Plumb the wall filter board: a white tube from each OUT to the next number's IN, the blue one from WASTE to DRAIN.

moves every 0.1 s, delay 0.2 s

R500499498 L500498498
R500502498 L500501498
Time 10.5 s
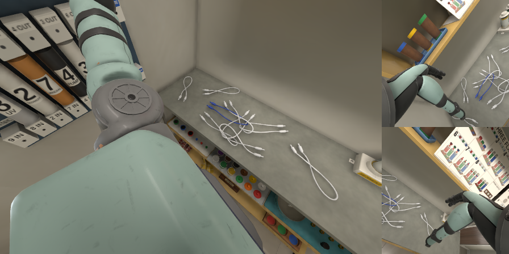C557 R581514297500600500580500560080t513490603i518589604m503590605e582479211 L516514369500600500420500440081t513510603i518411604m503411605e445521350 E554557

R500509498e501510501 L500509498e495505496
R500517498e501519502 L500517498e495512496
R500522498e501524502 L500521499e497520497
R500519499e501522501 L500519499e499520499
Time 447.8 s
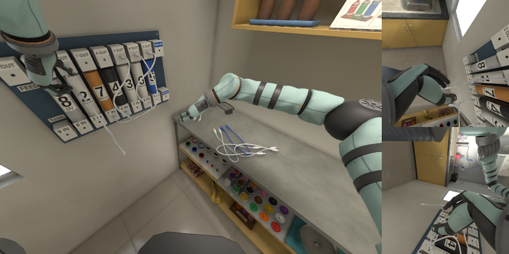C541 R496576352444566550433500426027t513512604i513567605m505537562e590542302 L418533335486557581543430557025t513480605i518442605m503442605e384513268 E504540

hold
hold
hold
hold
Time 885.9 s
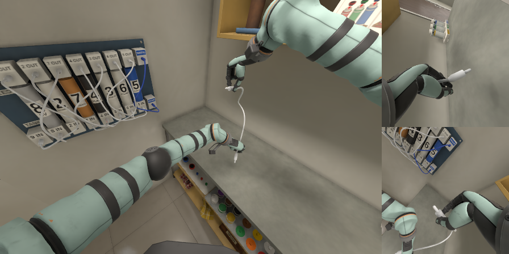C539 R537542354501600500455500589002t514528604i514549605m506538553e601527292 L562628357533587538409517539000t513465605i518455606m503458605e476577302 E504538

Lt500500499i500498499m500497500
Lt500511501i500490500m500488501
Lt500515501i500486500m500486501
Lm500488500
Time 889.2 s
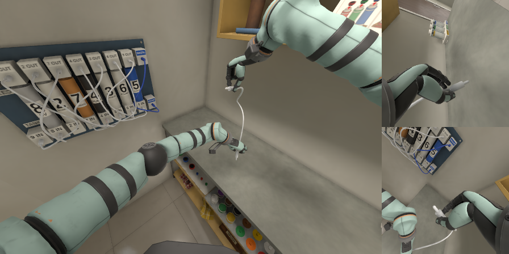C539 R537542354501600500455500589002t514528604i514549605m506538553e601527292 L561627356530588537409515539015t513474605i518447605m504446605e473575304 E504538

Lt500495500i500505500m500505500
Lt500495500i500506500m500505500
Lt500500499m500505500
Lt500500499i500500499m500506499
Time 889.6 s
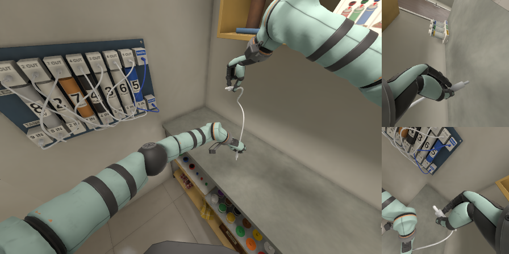C539 R537542354501600500455500589002t514528604i514549605m506538553e601527292 L561627356530588537409515539005t513469605i518452606m504452606e473575304 E504538

Lm500506499
Lm500506500
Lt500498500m500506500
Lt501494499i500502500m500502499
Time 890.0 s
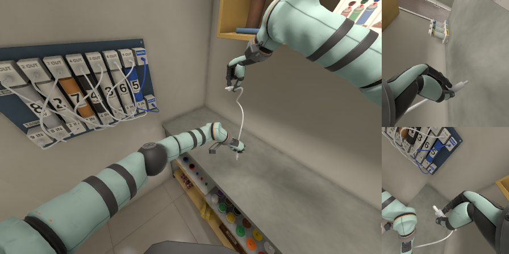C539 R537542354501600500455500589002t514528604i514549605m506538553e601527292 L561627356530588537409515539004t512472605i518453605m504457606e473575304 E504538

Lt501489497i500505499m500502498
Lt501487496i500506498m500503497
Lt501490497i500504499
hold
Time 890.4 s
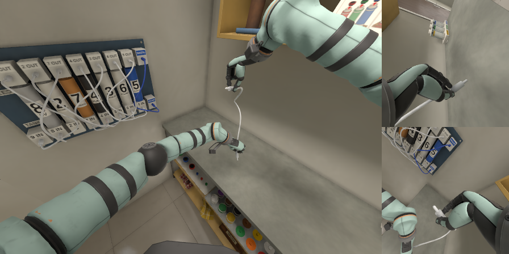C539 R537542354501600500455500589002t514528604i514549605m506538553e601527292 L561627356530588537409515539002t512471605i518456605m503457606e473575304 E504538

hold
hold
Li499500500m501504499
Lt501496498i500496500m501499499
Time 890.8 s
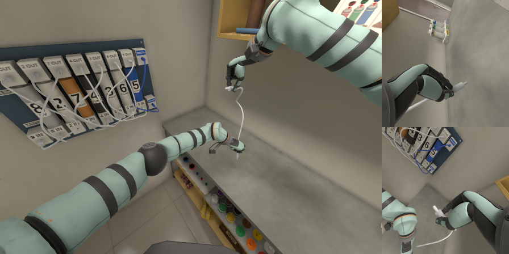C539 R537542354501600500455500589002t514528604i514549605m506538553e601527292 L561627356530588537409515539000t512470605i518458604m503457606e473575304 E504538

Lt501504499i500489501m500491499
Lt500509500i500485501m500486499
Lt500511500m500487499
Lt500507500m500492500
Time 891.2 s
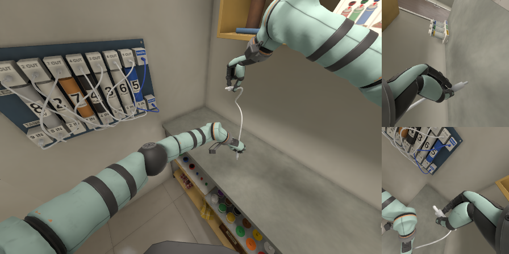C539 R537542354501600500455500589002t514528604i514549605m506538553e601527292 L561627356530588537409515539006t513471604i518451605m503452605e473575304 E504538

Lt500503500
hold
L498496498
L497490495
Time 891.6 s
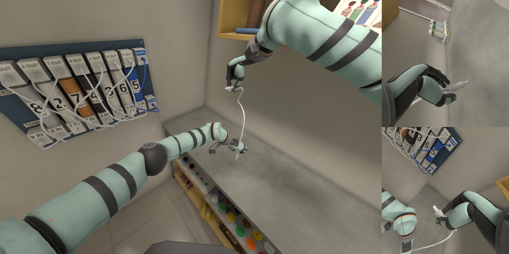C539 R537542354501600500455500589002t514528604i514549605m506538553e601527292 L561627356530588537409515539025t513479604i517442605m503442605e473575304 E504538

L495485493500501499500
L495488494
hold
hold
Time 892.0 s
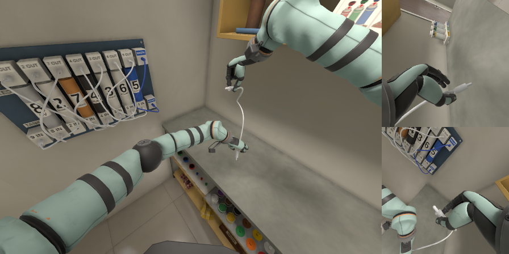C539 R537542354501600500455500589002t514528604i514549605m506538553e601527292 L560623354531588537409516539025t513480604i517442605m503442605e469574306 E504538

hold
hold
hold
hold
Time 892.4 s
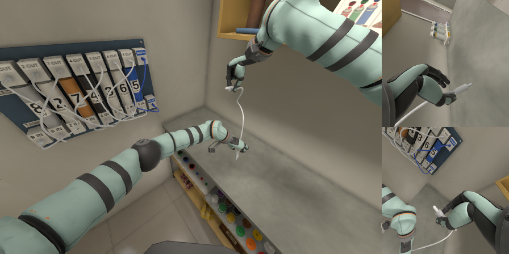C539 R537542354501600500455500589002t514528604i514549605m506538553e601527292 L560623354531588537409516539025t513480604i517442605m503442605e468574307 E504538

hold
hold
L500502501
L502507503
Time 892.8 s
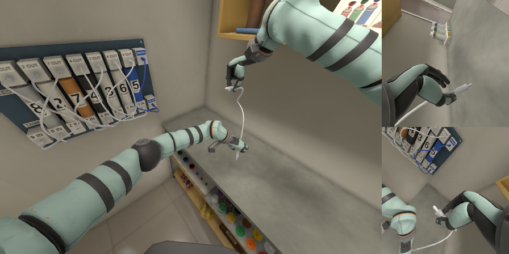C539 R537542354501600500455500589002t514528604i514549605m506538553e601527292 L560623354531588537409516539025t513480604i517442605m503442605e468574307 E504538

L502509503501499499500
L502508502
L500504501
L499500499
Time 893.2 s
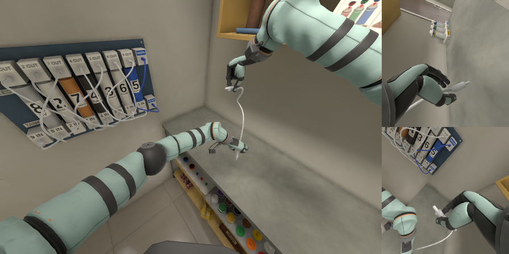C539 R537542354501600500455500589002t514528604i514549605m506538553e601527292 L561626356532587537409516539025t513480604i517442605m503442605e472575305 E504538

hold
Lt500498500i500502500m500502500
Lt500495500i500504500m500504500
Li500504500m500504500
Lt500496500i500504500m500504500
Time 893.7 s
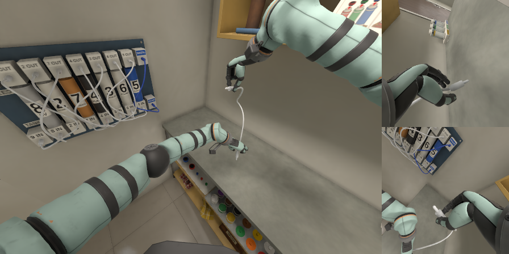C539 R537542354501600500455500589002t514528604i514549605m506538553e601527292 L562628356532587538409516539025t513479604i517442605m503442605e475576303 E504538

Lt500497500i500504500m500504500
Lt500497500i500504500m500504500
Lt500497500i500505500m500505500
Lt500496500i500505500m500505500
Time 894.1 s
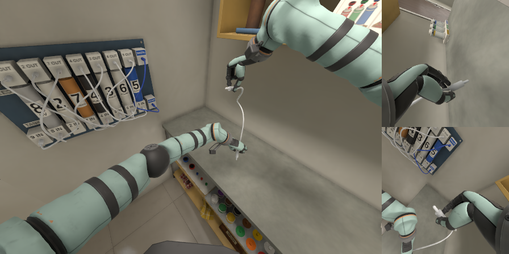C539 R537542354501600500455500589002t514528604i514549605m506538553e601527292 L562627356532587538409516539014t513474604i517447605m503447605e475576303 E504538

Lt500496500i500505500m500505500
Lt500501500i501500500m500505500
Lm500505500
Lt500496499i500504499m500500499
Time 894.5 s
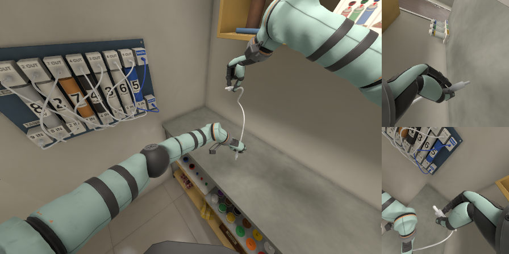C539 R537542354501600500455500589002t514528604i514549605m506538553e601527292 L562627356532587538409516539007t513472605i517452606m503453605e475576303 E504538

Lt501488497i499509498m500501499
Lt501485496i499511497m500501499
Li499510496m500502499
Lt502487496i499511496m500503499
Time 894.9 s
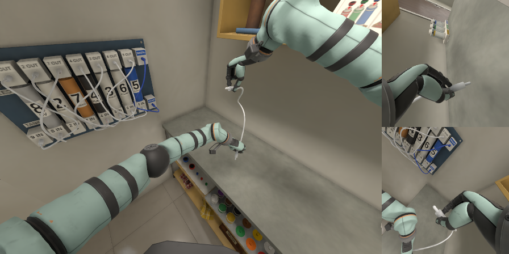C539 R537542354501600500455500589002t514528604i514549605m506538553e601527292 L562627356532587538409516539004t512471604i518453606m503456604e475576303 E504538

hold
Lt502489497i499509497
Lt502492497i499508497m500501499
Lm500502499
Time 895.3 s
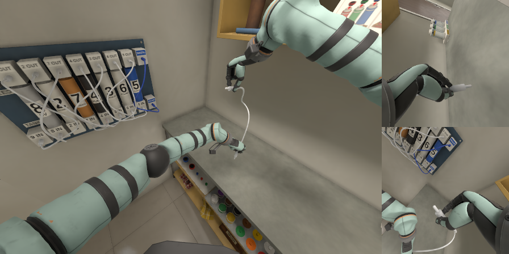C539 R537542354501600500455500589002t514528604i514549605m506538553e601527292 L562627356532587538409516539002t511469604i518453606m503456605e475576303 E504538

Lt502491497
hold
R496499498500498500500 L486493496501503499500e479498511
R490500496500495500500 L466485493502509499500e450497520
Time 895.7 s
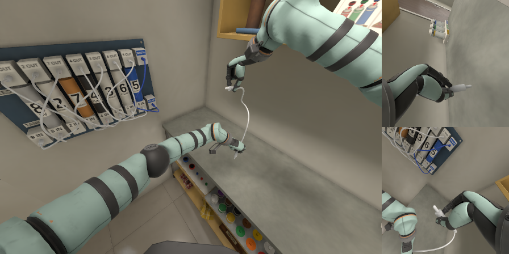C539 R537542354501600500455500589002t514528604i514549605m506538553e601527292 L562627356532587538409516539002t511470604i518454606m503457604e475576303 E504538

R484500495500493500500 L450480490503514499500t502489497i499509497
R482500495500492500500 L445478489503515498500t503487496i499510496m501503499
R484500495499492501500 L446478489503515498500t503485495i499511496
R487500494499492501500 L447478490503516499500t503484494i499512495m501504498
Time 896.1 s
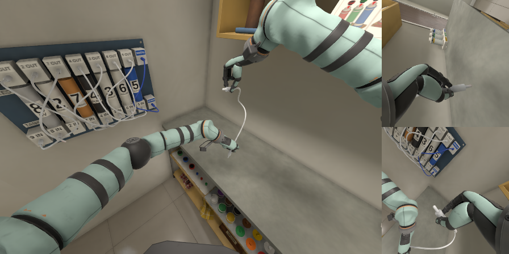C539 R533543353501600500449500586002t514528604i514549605m506538553e599528293 L549622354537585537415516550002t511470604i518454606m503457604e456574310 E504538

R487500494500492501500 L449478490503516499500t503482494i499513495
R487501495500492500500 L449478490503516498500t503481493i499514494m500505498
R487501495499492500500 L449478490503516498500
R485500494499492501500 L448478490503515499500
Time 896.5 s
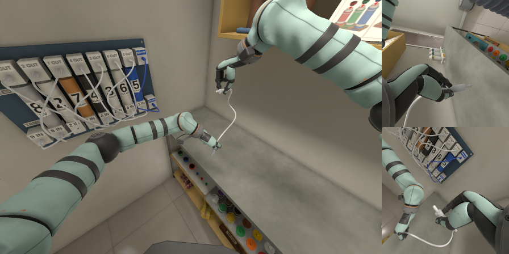C539 R528544351499600499439500579002t514528604i514549605m506538553e597529295 L527613350547583532428514568001t511469604i518454606m504457605e434571311 E504538

R485500495500492501500 L448478490503515499500
R486501495500492500500 L450477491504515500500
R487501494500492500500 L453475491505514501500
R487501494500492501500 L455473490507514502500t503484494i498513495
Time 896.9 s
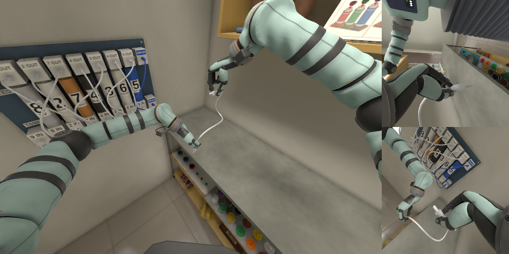C539 R521544350499600498429501571002t514528604i514549605m506538553e594531297 L505604346555580525446512583000t512469604i519454606m503457605e416565308 E504538

R487501495499493501500 L456472490509514503500t502490497i498509497m500502499
R487500495499493501500 L457470490510513504500t501492498i498508498m500500499
R487500495500492500500 L459468490512512505500
R487501494500492500500 L461466490514511506500m500501499
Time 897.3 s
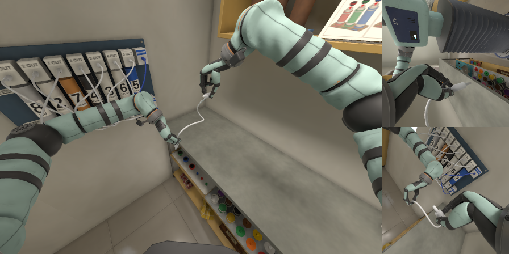C539 R515546348499600497421501562002t514528604i514549605m506538553e590532299 L485593342558579522464500593000t512468604i519454606m503458605e404556303 E504538

R487500494500492501500 L462463490515510506500
R487500495499492501500t502525489i505475487 L464462490517510507500t502491497i499508497
R488501495499492501500 L466460490519509509500m500502499
R488501494500493500500 L468458490521508509500
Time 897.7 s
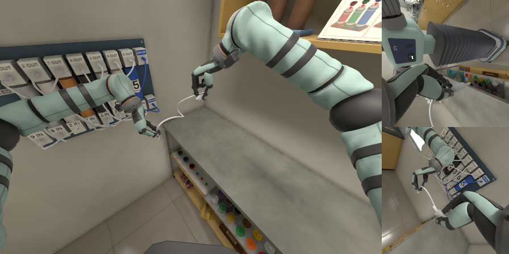C539 R509546346498600496414501551002t514528604i514549605m506538553e586534301 L467579338556578529480479596000t511469605i518454606m503458605e394543294 E504538

R488501494500493500500 L469457490523508509500
R487501494500492501500 L470457490524508510500
R487500495500492501500 L471457490524507510500
R488500495499492501500 L472457491524506510500
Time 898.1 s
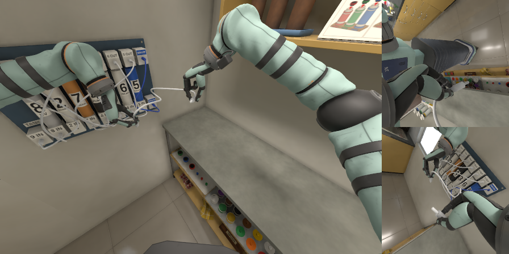C539 R503547344499600495409501541002t512528604i513549605m506538553e581535303 L452561335550573547497447585000t511469605i518454607m503459604e385531281 E504538

R488501495499492501500t507525489 L472457491524506510500
R488501495500493500500 L472457491523507510500
R488501495500493500500 L472458491524507510500
R487501495499492501500 L472458491524506510500
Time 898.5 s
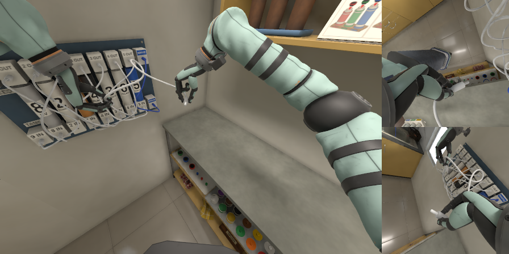C539 R497548343498600493404500529002t510528604i513549605m506538553e576536305 L439542332546559567515421559000t511469605i518454606m503459604e380523267 E504538

R490500495500494501500 L479468493518505507500
L491484496509502503500
hold
L503498500500500501500
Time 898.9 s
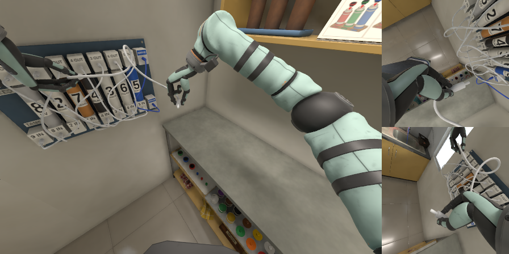C539 R491549341498600493402500518002t510528604i513549605m506538553e570537306 L427525330546540579531409529000t511469605i518454606m503459604e376522253 E504538

hold
Rt508525489
hold
hold
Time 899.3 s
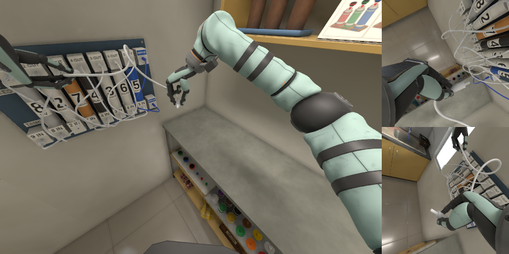C539 R491549341498600493402499518002t511528604i513549605m506538553e570537306 L426524330545540580532409527000t511469605i518454606m503459604e376522253 E504538

R501497497 L503499497
hold
hold
R501499499499500500500
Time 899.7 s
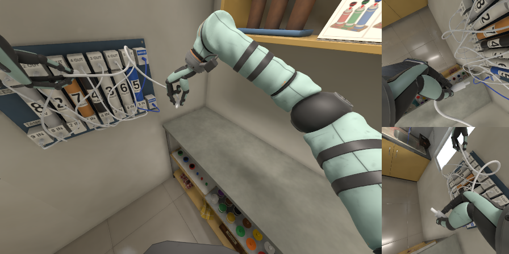C539 R491549341498600493402499518002t512528604i513549605m506538553e571537306 L426524329545539580532409527000t511469605i518454606m503459605e376522253 E504538

hold
R501498498
B501502502
B505509511
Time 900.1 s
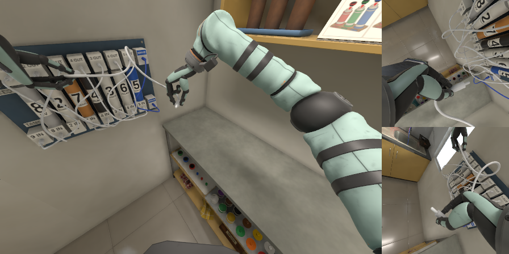C539 R491549341498600492402500518002t513528604i513549605m506538553e570537306 L427524329545540580532409527000t511469605i518454606m503459605e376522253 E504538

B510522525
B516535540
B520544550
B523550557
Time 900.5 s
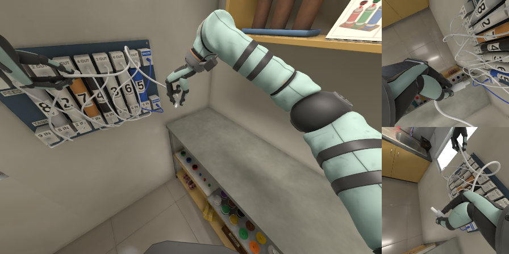C539 R491548341497600493402498518002t513528604i513549605m506538553e566537308 L426523330545540580533409527000t511469605i518454606m503458605e372522254 E504538

L494501501500501499500 B523552559
B522549556
B519542548
B514531536
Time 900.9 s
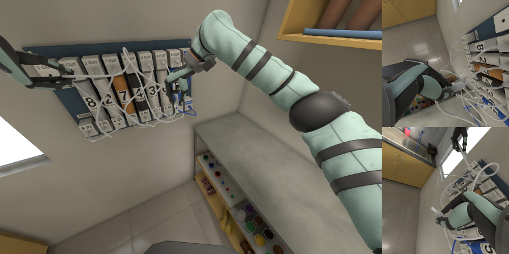C540 R491549341498600492402500518002t514528604i513549605m506538553e570537304 L426525330546540579531409527000t511469605i518454606m503458605e377522251 E504538

B508518521
hold
hold
hold
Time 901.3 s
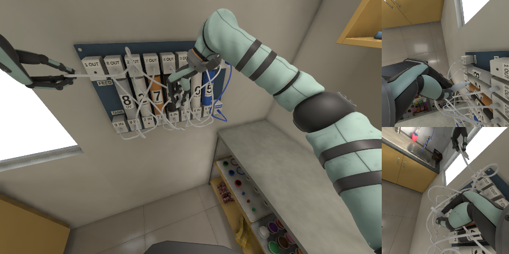C540 R493549340499600492402500518002t514528604i513549605m506538553e575537304 L428525328546539580531409527000t511469605i518454606m503458605e379522252 E504538

hold
hold
hold
hold
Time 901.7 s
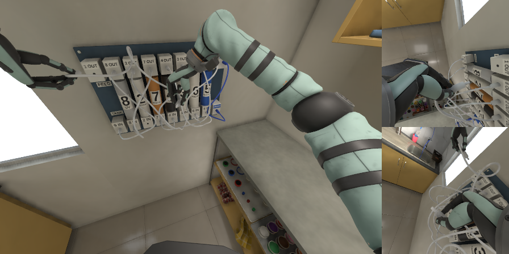C539 R491549341498600492402499518002t514528604i513549605m506538553e569537306 L427524329546539580532409527000t511469605i518454606m503458605e374522253 E504538

hold
hold
hold
hold
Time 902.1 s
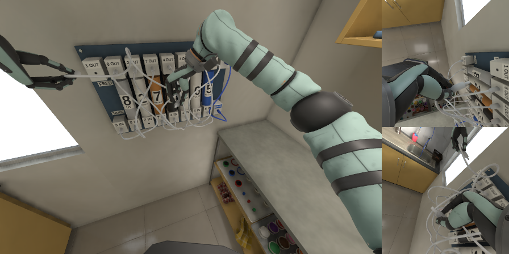C539 R491549341498600492402500518002t514528604i513549605m506538553e571537306 L427525329546539580531409527000t511469605i518454606m503458605e377522253 E504538

L499499499
hold
hold
hold
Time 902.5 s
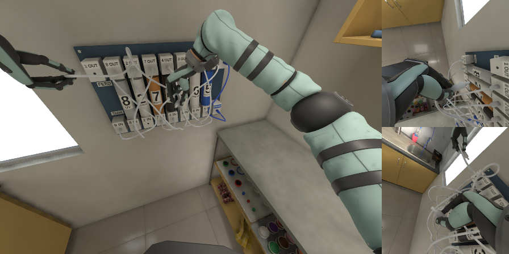C539 R491549341498600492402499518002t514528604i513549605m506538553e570537306 L427524330546539580532409527000t511469605i518454606m503458605e375522253 E504538

hold
R495496490500495500500 L497507513504501501500
R488495481500490500500 L490517529507502502500
R484495479500489500500 L486520534508503503500
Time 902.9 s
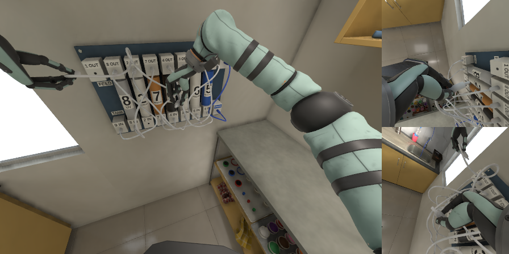C539 R491549341498600492402500518002t514528604i513549605m506538553e570537306 L427525329546539580532409527000t511469605i518454606m503458605e376522253 E504538

R483494480500489500500 L485519533509503503500
R484494479500489500500 L488515529507502502500
R486495479500489500500t502526489 L492510524505501502500
R489495481500490500500 L494504519
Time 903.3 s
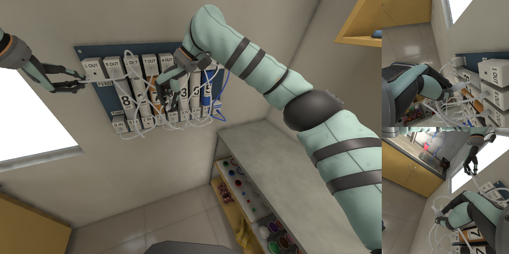C539 R484547333500600492400500502003t515528604i513549605m506538553e565536306 L421533344548532582536408515000t511469605i518454606m503458605e375524254 E504538

R491495483500492500500 L496500514
R494496488500494501500 L498499509
R496497493 L499498504
R498498496499499500500 L500498501
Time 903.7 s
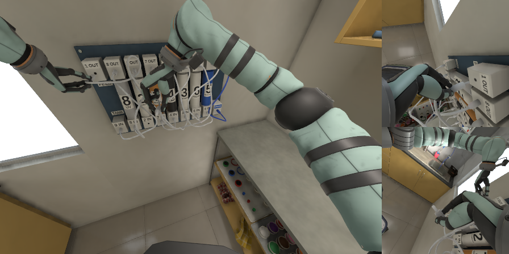C539 R479545325501600492401500487003t515528605i513549605m506538553e560535306 L418536353549529582538408511000t511469605i518454606m503458605e376526258 E504538

R500498497
R501498498500499500500 L501498499
hold
hold
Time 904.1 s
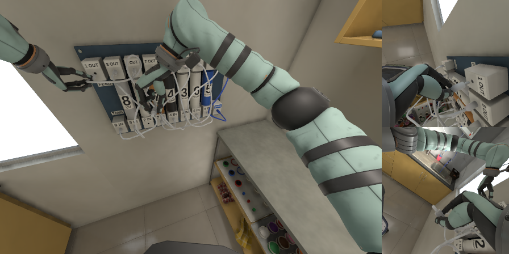C539 R477545323501600492401500484002t515528605i513549605m506538553e558534306 L417536355548529582538408511000t511469605i518454606m503458605e376526259 E504538

Rt500526489
hold
R502499499 L502498499
hold
